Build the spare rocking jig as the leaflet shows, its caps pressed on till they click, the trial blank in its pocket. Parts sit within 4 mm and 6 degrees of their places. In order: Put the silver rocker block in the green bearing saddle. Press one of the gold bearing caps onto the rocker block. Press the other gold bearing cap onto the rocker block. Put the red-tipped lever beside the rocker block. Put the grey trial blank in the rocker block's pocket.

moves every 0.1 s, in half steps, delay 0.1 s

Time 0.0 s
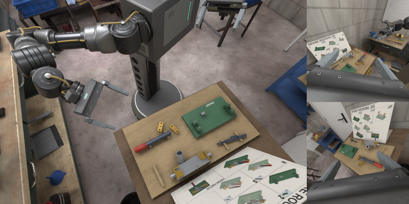C563 R467613298585550481467521408110e373598363 L545585360458529414414519548110e629547448

hold
B500500496
B499500485
B498500470
R496500501 B497500456
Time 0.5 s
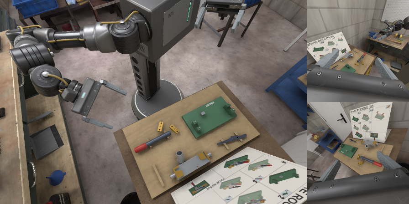C563 R461613299584550478463521409110e370598369 L542585359454529416417519552110e629547443

B496500444
R496500501 L496500499 B496500434
B495500430
B495500426
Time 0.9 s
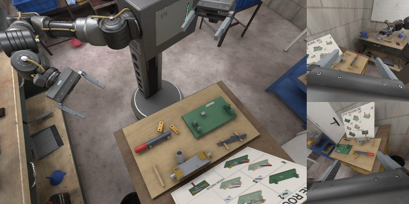C563 R435613310578550462447521418110e359598395 L526585353439529426428519567110e628547419

B495500428
B496500431
B496500438
B496500447
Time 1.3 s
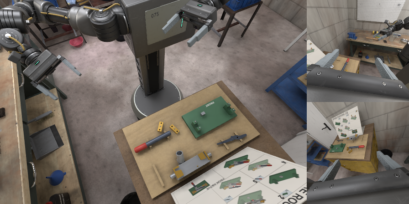C563 R410613327569550447431521431110e353598426 L508585350426529440443519580110e621547394

B497500459
B498500474
R504500499 L504500501 B499500489
R505500497 L504500499
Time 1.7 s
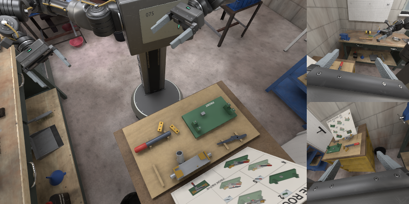C563 R401613335564550441425521437110e352598439 L500585350421529447450519585110e616547384

hold
hold
hold
hold
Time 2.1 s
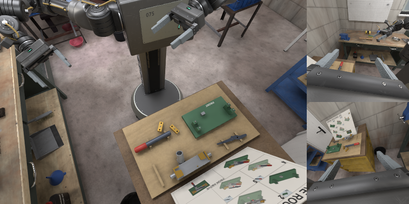C563 R401613335564550441426521437110e352598439 L501585350421529446450519584110e617547384

L506514485502500499460
L515530465504500499460
L527550441507502498460
L533562426507502496461
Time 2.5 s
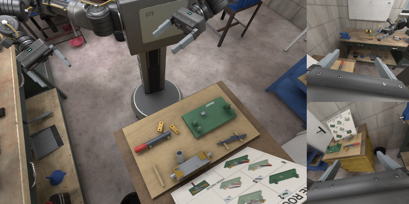C563 R401613335564550441426521437110e352598438 L503590344421531448450517585092e621556381

L537568419507502496500e533588477
L535572418509502496500
L535572418509502496500
L536572416509500496500
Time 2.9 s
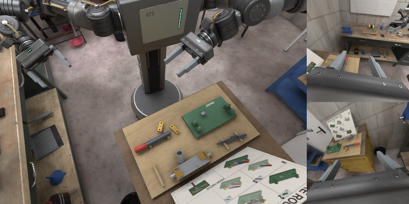C563 R401613335564550441426521437110e352598438 L510604327421537451452513587067e626573376

L538572415507500496500
L538574415510500494500
L538572415510500494500e496540484
L535570418507500496500e487536480
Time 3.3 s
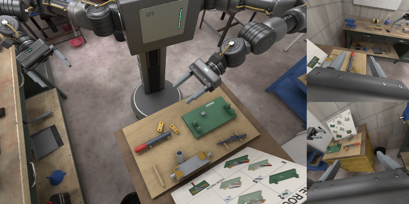C563 R402613335564550441426521437110e352598438 L518619310422543454453509588067e627584373

L536570416507500496500e487536480
L536572416508500494500e476536473
L538572415508500494500e472528472
L536572416508500494500
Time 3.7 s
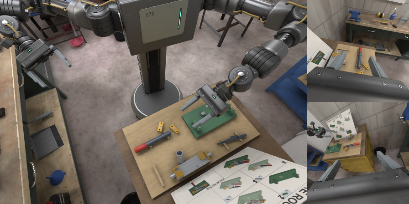C563 R401613335564550441425521437110e352598439 L526634293423548457454506589067e622591368

L536572416507500496500
L535574420509500496500
L537576421508500494500
L534578422508500494500
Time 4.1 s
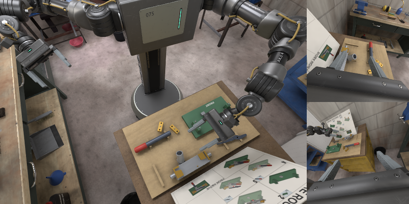C563 R401613335564550441425521437110e352598438 L533649276425553461455502589067e613598361

L528582429505498495500
L522584438505498495500
L507570456
L496550474
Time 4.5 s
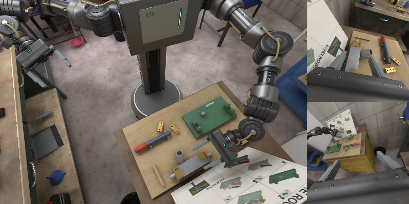C563 R401613335564550441425521437110e352598438 L537665264426557463455500590067e599607353

L494526490
hold
hold
hold
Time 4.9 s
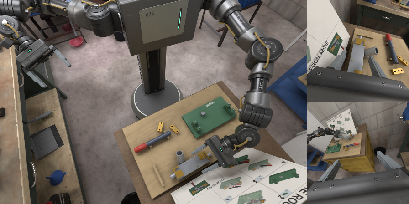C563 R401613335564550441426521437110e352598438 L537668263427557463455500589067e597609353

hold
hold
L493516496
L483532494500500498500
L477544492
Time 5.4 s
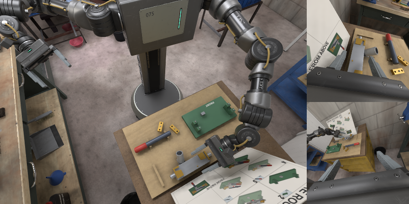C563 R401613335564550441426521437110e352598438 L536670262427557463455500589067e594611352

L477544492
L481536493
L489526495
L497512497
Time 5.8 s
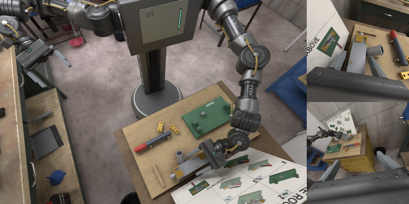C563 R401613335564550441426521437110e352598438 L532678261427557463455500589067e588617350

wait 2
L500500500500500500460
L500500500500500500460
L500500500500500500460
hold
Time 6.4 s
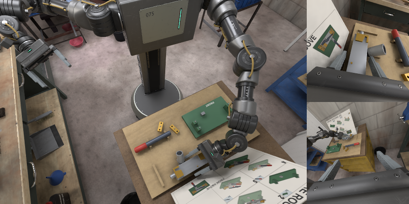C563 R401613335564550441426521437110e352598438 L531679261427557463455501589067e587617350

hold
hold
L500498500500500500460
L500498500500500500460
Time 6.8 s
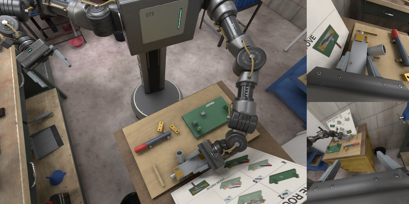C563 R401613335564550441426521437110e352598438 L531679261427557463455500589048e587617350

L500498500500500500490
L500498500500500500490
L500498500500500500490
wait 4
L500484500
L502468500
L506446508
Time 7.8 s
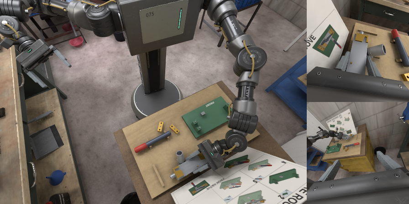C563 R402613334564550442426521437110e352598438 L531678261428559463455500589047e588616350

L513424520498500501500
L531418549
L543428573500500500500
L554448586
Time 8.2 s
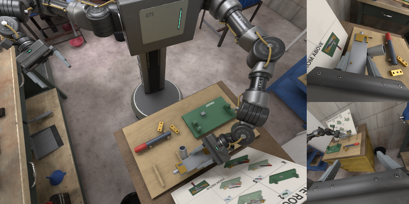C563 R401613334564550442426521437110e352598438 L536666268429560463454501589048e603605355

L557462593502502500500
L557474593502502500500
L554478594500500498500
L554484594500500498500
